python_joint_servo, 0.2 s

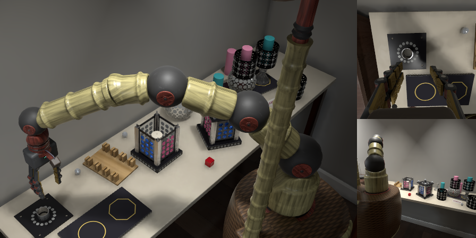R joints -54 49 15 55 0 62 37, 484 628 915, 0 -2 -100, 31 -95 1, 62. Torso joints 222. Base. Camera -546 819 2056, 63 -42 -65, -52 -85 5
arm.servo_j([-0.947, 0.855, 0.263, 0.954, -0.008, 1.077, 0.637])
arm.gripper.move(0.062)
torso.move(0.222)
base.move(0.000, 0.000, 0.000)

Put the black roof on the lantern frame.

arm.servo_j([-0.968, 0.948, 0.252, 0.881, -0.003, 1.056, 0.654])
